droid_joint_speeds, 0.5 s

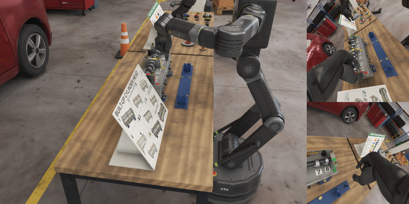R joints 108 35 -107 126 74 -104 138, 389 -169 287, 0 0 -100, 64 -76 0, 11, tips 15 28 124, 15 65 125, 7 43 74, -10 40 66, -21 39 60. L joints 99 75 -98 111 120 -63 -49, 381 269 288, 0 -1 -100, -21 98 -1, 12, tips 14 -28 124, 15 -66 126, 6 -44 74, -10 -40 66, -21 -39 60. Torso joints 389. Base. Camera 190 1529 860, 17 -82 -55, -98 -19 -1

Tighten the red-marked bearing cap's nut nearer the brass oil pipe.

done
